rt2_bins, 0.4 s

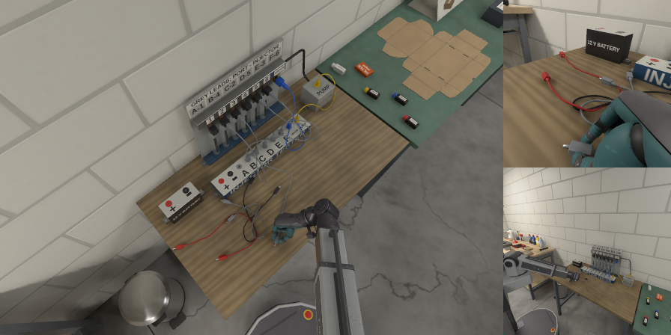R 509 -148 802, -30 47 -83, 84 55 1, 0, tips 16 38 121, 16 63 122, 7 33 71, -8 29 65, -17 31 57. Base. Camera 339 40 1949, 38 -20 -90, -50 -87 -2

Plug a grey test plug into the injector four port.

0 137 123 170 116 133 114 255 128 128 128 128 128 128 128 128 128 128 128 128 128 128 128 128 128 128
